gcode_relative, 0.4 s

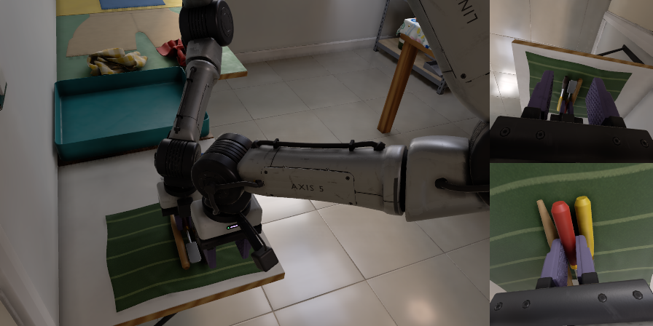R 146 49 31, 0 0 -100, -97 24 0, 15. L 168 261 174, 0 0 -100, 98 -20 0, 44. Base. Camera 371 590 677, -44 -63 -64, -84 55 4

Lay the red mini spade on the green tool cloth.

T1 G91 G1 X0.0 Y0.0 Z-0.4 A-0.2 B0.0 C-0.1 S29.6
